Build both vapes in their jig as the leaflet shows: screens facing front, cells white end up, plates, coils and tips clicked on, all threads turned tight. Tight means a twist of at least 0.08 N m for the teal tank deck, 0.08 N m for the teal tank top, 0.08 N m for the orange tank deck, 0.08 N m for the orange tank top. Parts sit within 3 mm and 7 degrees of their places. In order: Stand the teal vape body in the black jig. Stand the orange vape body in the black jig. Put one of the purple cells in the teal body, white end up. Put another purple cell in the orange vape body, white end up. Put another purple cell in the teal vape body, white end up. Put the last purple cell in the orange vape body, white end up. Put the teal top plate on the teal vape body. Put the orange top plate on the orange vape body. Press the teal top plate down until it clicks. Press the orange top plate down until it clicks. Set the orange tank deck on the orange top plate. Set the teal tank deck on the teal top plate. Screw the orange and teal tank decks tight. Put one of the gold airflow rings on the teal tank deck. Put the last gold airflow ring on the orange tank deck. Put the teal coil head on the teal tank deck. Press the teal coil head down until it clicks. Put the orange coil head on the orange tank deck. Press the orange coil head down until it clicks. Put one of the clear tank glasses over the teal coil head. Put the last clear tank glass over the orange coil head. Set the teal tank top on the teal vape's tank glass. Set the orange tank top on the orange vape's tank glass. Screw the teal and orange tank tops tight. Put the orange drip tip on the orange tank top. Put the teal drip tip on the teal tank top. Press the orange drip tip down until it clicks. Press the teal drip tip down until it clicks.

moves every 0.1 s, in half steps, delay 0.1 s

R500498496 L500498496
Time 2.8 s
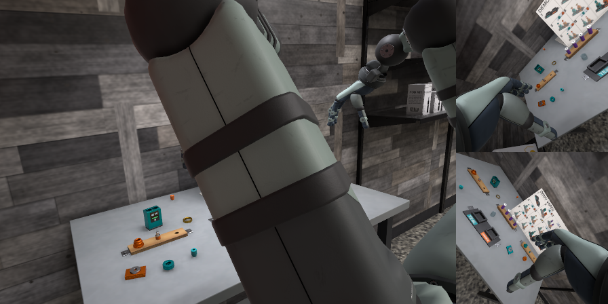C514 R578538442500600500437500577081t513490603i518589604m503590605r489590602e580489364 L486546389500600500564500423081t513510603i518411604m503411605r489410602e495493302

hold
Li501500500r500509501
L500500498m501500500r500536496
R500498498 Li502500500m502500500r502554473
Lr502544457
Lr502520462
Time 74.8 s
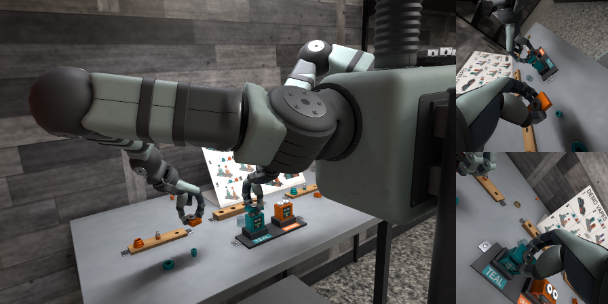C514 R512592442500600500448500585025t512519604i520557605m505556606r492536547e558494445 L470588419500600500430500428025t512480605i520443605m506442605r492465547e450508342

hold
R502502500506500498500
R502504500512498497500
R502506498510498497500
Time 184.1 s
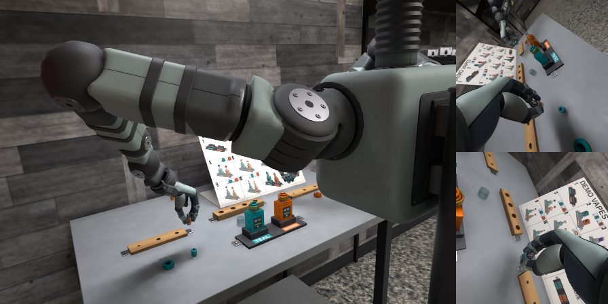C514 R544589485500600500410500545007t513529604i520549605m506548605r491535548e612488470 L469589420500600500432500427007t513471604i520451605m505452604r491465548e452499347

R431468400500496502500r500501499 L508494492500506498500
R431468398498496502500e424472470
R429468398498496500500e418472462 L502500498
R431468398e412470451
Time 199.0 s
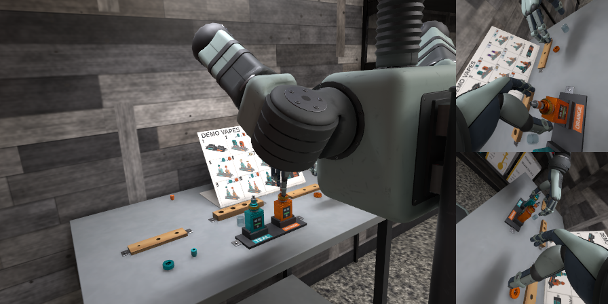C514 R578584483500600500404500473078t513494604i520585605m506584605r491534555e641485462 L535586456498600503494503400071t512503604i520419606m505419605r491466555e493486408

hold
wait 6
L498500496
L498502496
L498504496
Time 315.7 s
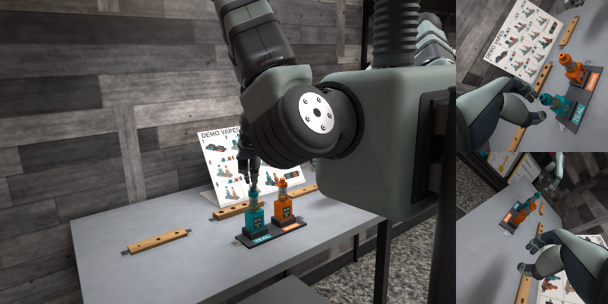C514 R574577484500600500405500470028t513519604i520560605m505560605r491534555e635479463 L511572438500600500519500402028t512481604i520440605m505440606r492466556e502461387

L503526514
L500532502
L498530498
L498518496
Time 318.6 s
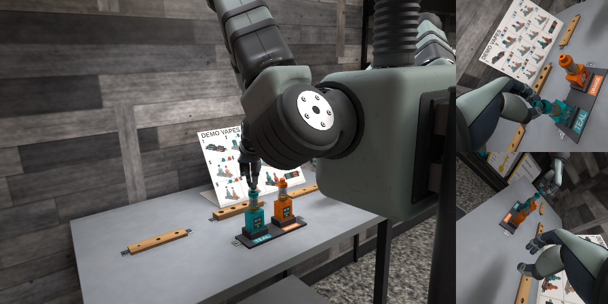C514 R574577484500600500405500470028t513519604i520560605m505560605r491534555e635479463 L512576441500600500519500402008t512471604i520451605m505450604r492465548e502464391

hold
R498498496
Lt501491498r499499499
hold
hold
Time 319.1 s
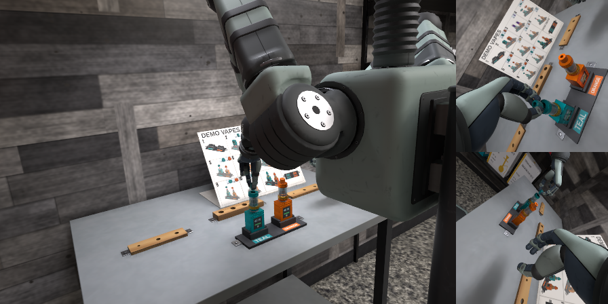C514 R573577484500600500405500470028t513519604i520560605m505560605r491534555e635479463 L512576441500600500519500402008t512471604i520451605m505450604r491464547e502464391

L498502498502500498500
L498504498504500496500
L498506498
L498504496502500498500
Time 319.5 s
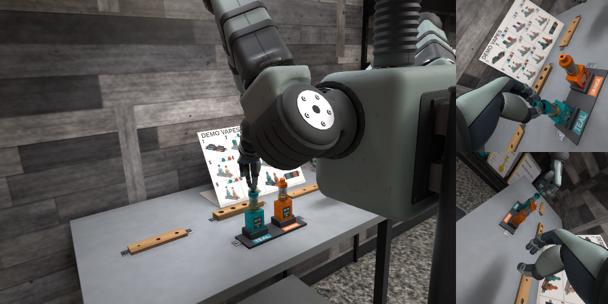C514 R573577484500600500405500470028t513519604i520560605m505560605r491534555e635479463 L512577441501600502519501402008t512471604i520451605m505450604r491464547e500465392

L500508496
L502512496
L500508498
hold
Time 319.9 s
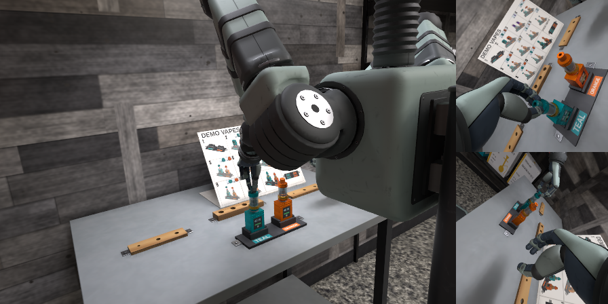C514 R574577484500600500405500470028t513519604i520560605m505560605r491534555e635479463 L512578441502600502519502402008t512471604i520451605m505450604r491464547e500466393

hold
hold
Lt501495498i500502499m500502499
Lt499500500i500501500m500501500
Lt500501500i500499500m500499500
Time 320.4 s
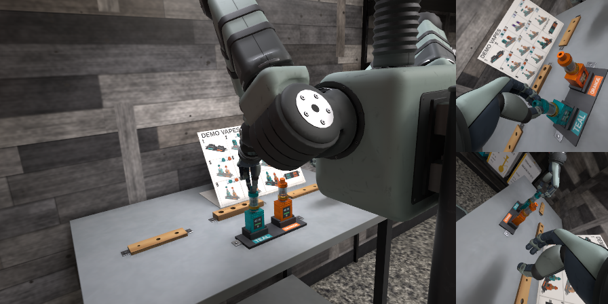C514 R573577484500600500405500470028t513519604i520560605m505560605r491534555e635479463 L512578441502600502519502402009t513472604i520450605m506449605r491464547e500466393

Lt500501500
Lt500501500i500499500m500499500
Lt500501500i500499500m500498500
Lt500505500i500494500m500494500
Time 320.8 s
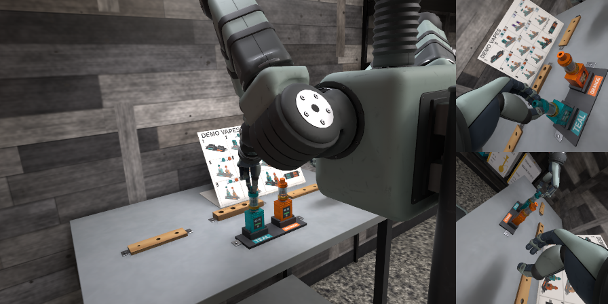C514 R574577484500600500405500470028t513519604i520560605m505560605r491534555e635479463 L512579441502600502519502402012t512473604i520449605m506448605r491464547e500466393

Lt500508500i499491500m500491500r500501504
L500498498i500493500m500494500
Lr500501504
Li500499500r501501505
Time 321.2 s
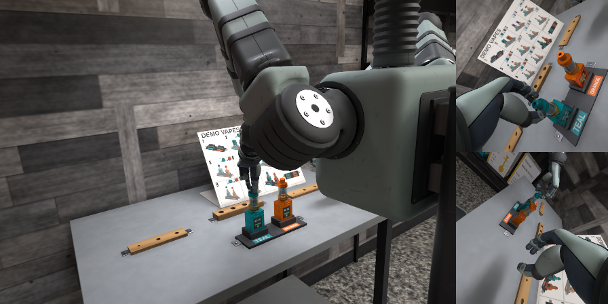C514 R574577484500600500405500470028t513519604i520560605m505560605r491534555e635479463 L512578441502600502519502402027t512481604i520441605m506440605r491465551e500466393

hold
hold
L500500496r500500502
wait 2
L498488498
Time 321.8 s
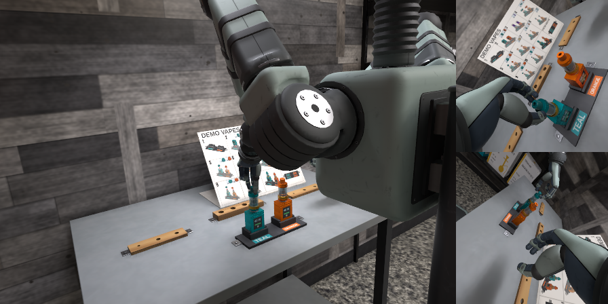C514 R574577484500600500405500470028t513519604i520560605m505560605r491534555e635479463 L512579441502600502519502402028t512481604i520441605m506440605r492466556e500466393

L498468496
L499466486500500502500
L498482468498500504500
L496498466496500504500
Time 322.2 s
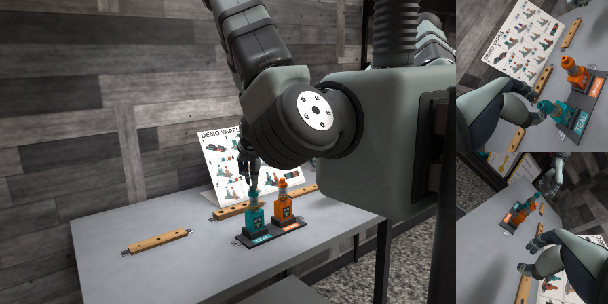C514 R573577484500600500405500470028t513519604i520560605m505560605r491534555e635479463 L512574440501600502519502402028t512481604i520441605m506440605r492466556e501462388

L495500482
hold
hold
hold
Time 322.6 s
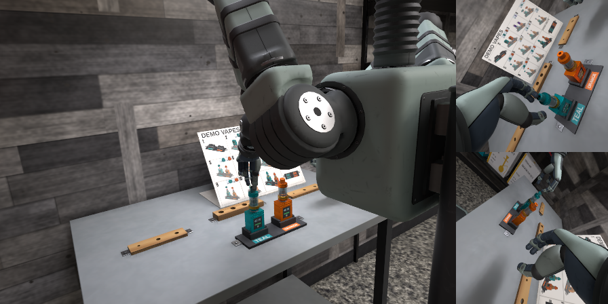C514 R573577484500600500405500470028t513519604i520560605m505560605r491534555e635479463 L511574437500600500519500402028t512481604i520441605m506440605r492466556e501462387

L502500496
L502504496
L502508496
L500510498
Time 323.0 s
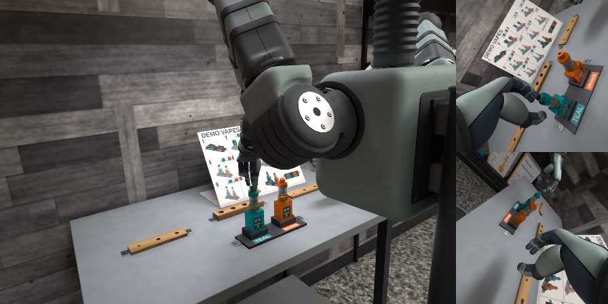C514 R574577484500600500405500470028t513519604i520560605m505560605r491534555e635479463 L511574436500600500519500402028t512481604i520441605m506440605r492466556e502462388

L498510498
L498512496
L498514494i500498501m500500501
L496518494
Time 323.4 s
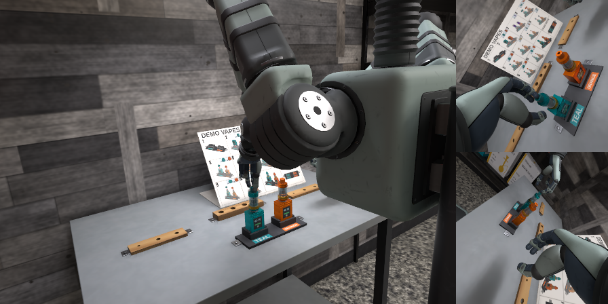C514 R574577484500600500405500470028t513519604i520560605m505560605r491534555e635479463 L512576437500600501519501402027t512481604i520442605m506440605r492466556e501463390

Li500498501
L496512494i500496502
L498502492i500495502
L498492492
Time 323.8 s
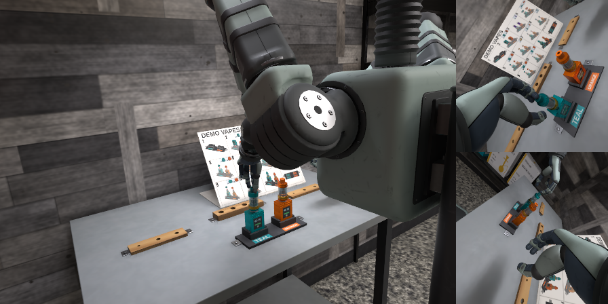C514 R574577484500600500405500470028t513519604i520560605m505560605r491534555e635480463 L512576437500600501519501402027t512481604i520442605m506440606r492466556e501463390

L498482494i500495501
L498476498i500498500
L500482496i500501499
Li500502499
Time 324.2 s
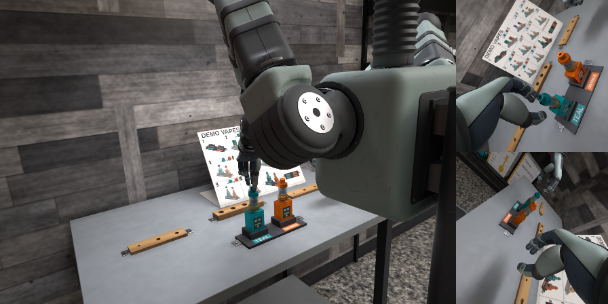C514 R573577484500600500405500470028t513519604i520560605m505560605r491534555e635479463 L511572436500600500519500402029t512481604i520438606m506440606r492466556e502461386

hold
Li500501500
hold
hold
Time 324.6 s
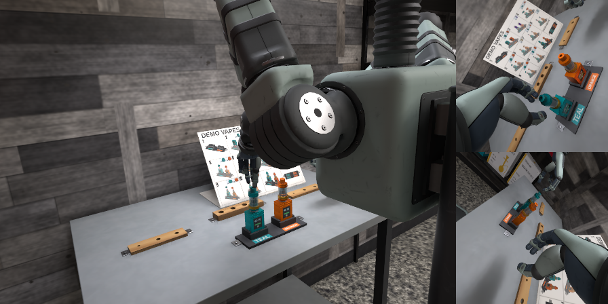C514 R574577484500600500405500470028t513519604i520560605m505560605r491534555e635479463 L511572436500600500519500402028t512481604i520440605m506440606r492466556e502460386

L501498514
L504500528
L505514524
L501526510
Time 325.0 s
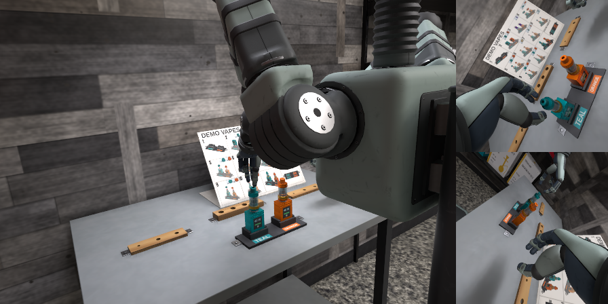C514 R574577484500600500405500470028t513519604i520560605m505560605r491534555e635479463 L512573441500600500519500402028t512481604i520440605m506440606r492466556e503462389

L500532502
L498528498
L498518496
hold
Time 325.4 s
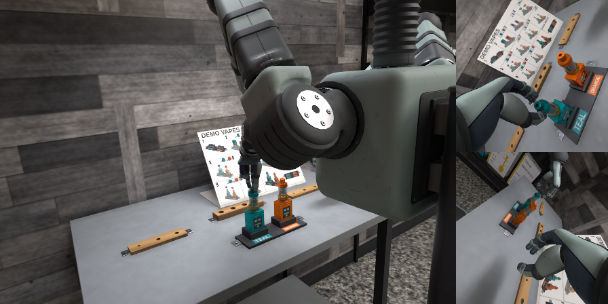C514 R573577484500600500405500470028t513519604i520560605m505560605r491534555e635479463 L512579442500600500519500402028t512481604i520440605m506440606r492466556e502466394

hold
L500498496
hold
hold
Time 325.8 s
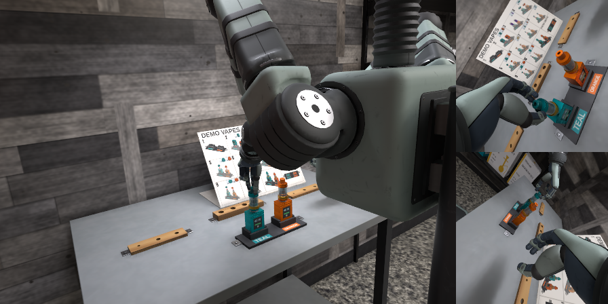C514 R574577484500600500405500470028t513519604i520560605m505560605r491534555e635479463 L512579441500600500519500402028t512481604i520440605m506440606r492466556e502466394

Lt500497500i500504500m500504500
Lt500494500i500507500m500506500
Lt500491500i500505500m500506500
Lt500496500i500505500m500501500
Lt500497500i500505500
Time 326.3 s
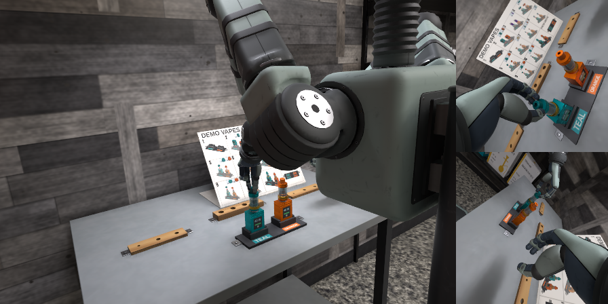C514 R574577484500600500405500470028t513519604i520560605m505560605r491534555e635479463 L512579441500600500519500402016t512474604i520446605m506445606r492466556e502466394

Lt501500500i500501500m500502499
Lt501496499i500501499m500505498r500500499
Lt501494498i500501499m499506498r500500497
L500492496t500493498i500503499m499505499
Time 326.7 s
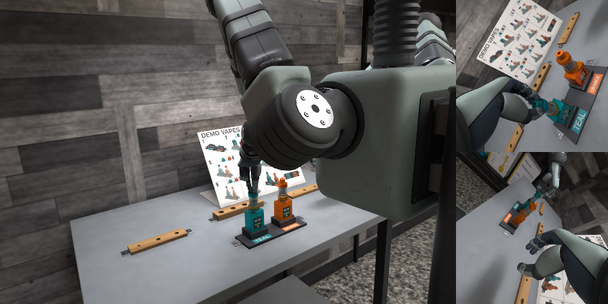C514 R573577484500600500405500470028t513519604i520560605m505560605r491534555e635479463 L512579441500600500519500402011t513472604i520449605m505448605r492466555e502466394

L500478496t500494498e493488482
L500474498t500494498i499504499m500504499r500500498
L498488498t500492498m500505498r500500498
Li499504499r500500498
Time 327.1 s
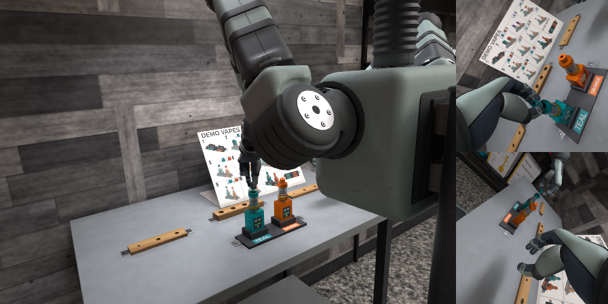C514 R574577484500600500405500470028t513519604i520560605m505560605r491534555e635479463 L512575441500600500519500402008t513470603i520450605m505449605r492466551e502464391

Lr500500498
L500500498i499505499m500505498r500500498
Lt500492497r500500498
hold
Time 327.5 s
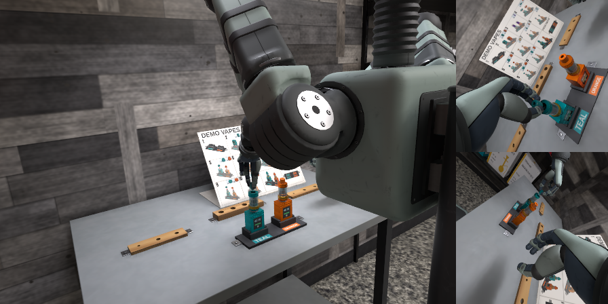C514 R573577484500600500405500470028t513519604i520560605m505560605r491534555e635479463 L512576441500600500519500402008t513470604i519450605m505449605r492466549e502464391

Lr500499498
hold
L500504496504500500500
L500506496506500500500
